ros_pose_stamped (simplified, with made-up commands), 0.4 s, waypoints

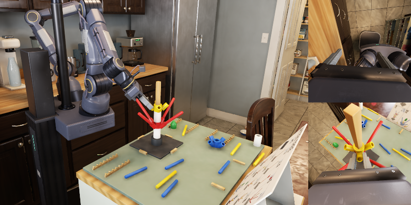R 137 -501 208, 55 -39 -74, -58 -81 0, 19. L 250 251 407, 0 0 -100, 0 -100 0, 110. Base. Camera -527 -1265 580, 63 70 -33, 75 -66 2
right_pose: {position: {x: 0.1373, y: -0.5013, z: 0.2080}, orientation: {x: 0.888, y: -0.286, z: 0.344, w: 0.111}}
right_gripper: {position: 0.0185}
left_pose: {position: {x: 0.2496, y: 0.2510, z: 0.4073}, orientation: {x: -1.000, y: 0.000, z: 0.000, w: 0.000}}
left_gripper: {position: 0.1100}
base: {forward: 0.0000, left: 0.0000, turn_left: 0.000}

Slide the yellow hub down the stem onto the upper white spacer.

right_pose: {position: {x: 0.1375, y: -0.5012, z: 0.2068}, orientation: {x: 0.888, y: -0.286, z: 0.344, w: 0.111}}
right_gripper: {position: 0.0336}
left_pose: {position: {x: 0.2496, y: 0.2509, z: 0.4073}, orientation: {x: -1.000, y: 0.000, z: 0.000, w: 0.001}}
